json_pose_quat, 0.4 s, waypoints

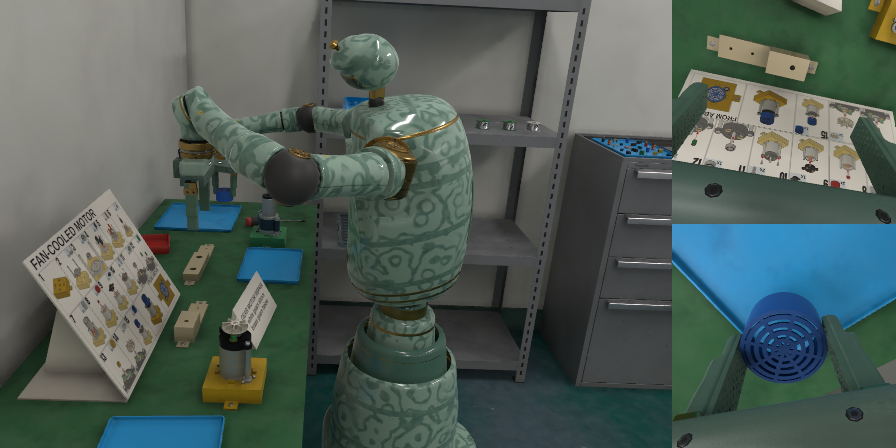R 558 -516 75, 0 0 -100, 91 -40 0, 57. L 480 287 269, 0 0 -100, 0 100 0, 110. Base. Camera 240 1452 672, -3 -94 -33, -100 2 5
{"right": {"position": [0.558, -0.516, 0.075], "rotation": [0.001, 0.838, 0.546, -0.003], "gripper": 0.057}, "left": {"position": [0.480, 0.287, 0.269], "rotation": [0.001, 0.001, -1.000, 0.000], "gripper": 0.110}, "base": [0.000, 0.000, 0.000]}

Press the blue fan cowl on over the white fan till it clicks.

{"right": {"position": [0.558, -0.490, 0.181], "rotation": [0.001, 0.834, 0.551, -0.001], "gripper": 0.047}}
